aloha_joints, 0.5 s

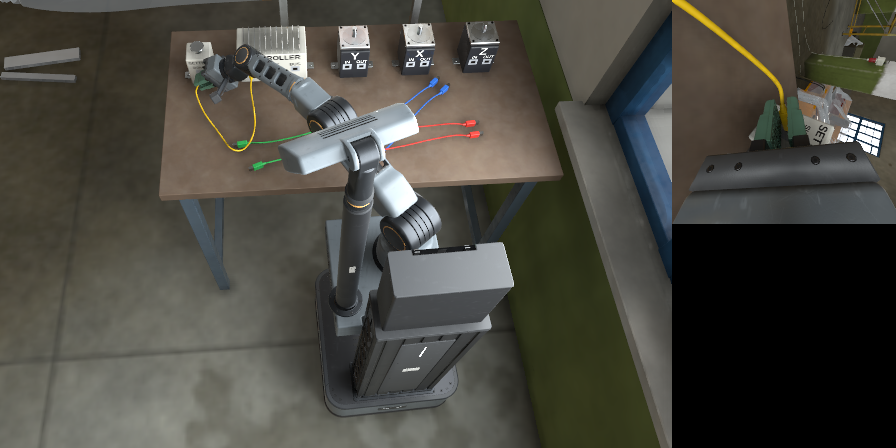R joints -36 61 47 57 40 8, 600 516 902, 19 81 -56, 2 57 82, 12. Torso joints 386. Base. Camera -526 280 2163, 45 -7 -89, -11 -99 3
[-0.624, 1.057, 0.814, 0.997, 0.707, 0.138, 0.13, 0.386, 0.000, 0.000, 0.000]

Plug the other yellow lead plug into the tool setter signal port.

[-0.619, 1.029, 0.854, 1.006, 0.683, 0.128, 0.00, 0.386, 0.000, 0.000, 0.000]
